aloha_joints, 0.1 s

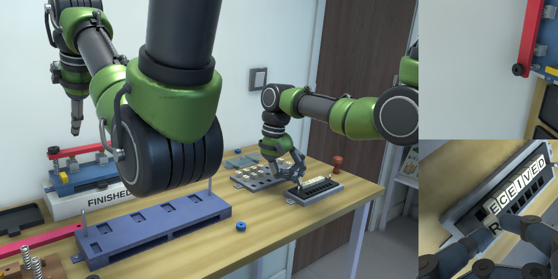R joints 5 -2 91 8 -89 114, 408 -305 60, -30 -45 -84, -39 -74 54, 0, tips 0 -5 144, 12 18 147, -12 -21 98. L joints 0 9 113 0 -105 0, 636 221 302, 83 0 -55, -55 0 -83, 126, tips 0 75 145, 12 -74 147, -12 -74 147. Torso joints 842. Base. Camera -135 384 471, 77 -55 -34, -58 -82 2
[0.000, 0.152, 1.967, -0.003, -1.828, -0.002, 1.00, 0.000, 0.075, 0.145, 0.012, -0.074, 0.147, -0.012, -0.074, 0.147, 0.095, -0.034, 1.595, 0.132, -1.549, 1.988, 0.00, 0.000, -0.005, 0.144, 0.012, 0.018, 0.147, -0.012, -0.021, 0.098, 0.842, 0.000, 0.000, 0.000]

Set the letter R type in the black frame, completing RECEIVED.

[0.000, 0.153, 1.966, -0.002, -1.828, -0.002, 1.00, 0.000, 0.075, 0.145, 0.012, -0.074, 0.147, -0.012, -0.074, 0.147, 0.100, -0.019, 1.556, 0.141, -1.542, 1.981, 0.00, 0.000, 0.000, 0.142, 0.012, 0.009, 0.144, -0.012, -0.022, 0.098, 0.842, 0.000, 0.000, 0.000]
